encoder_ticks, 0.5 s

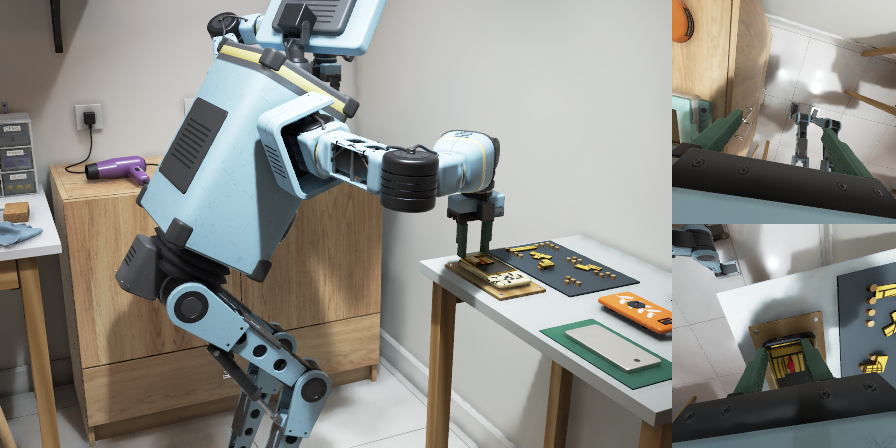R joints 141 91 -112 129 -92 88 -52, 362 -420 45, 1 1 -100, 100 -1 0, 47. L joints 18 119 40 127 126 -90 51, 354 310 243, 0 0 -100, 0 -100 0, 110. Torso joints 334. Base. Camera -549 -1665 590, 41 86 -31, 90 -43 0
3657,3085,775,3513,1004,3048,1458,47,2249,3400,2507,3498,3483,1022,2632,110,334,0,0,2048

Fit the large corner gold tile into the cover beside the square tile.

3649,3085,770,3513,996,3037,1458,41,2249,3400,2507,3498,3483,1022,2632,110,334,0,0,2048
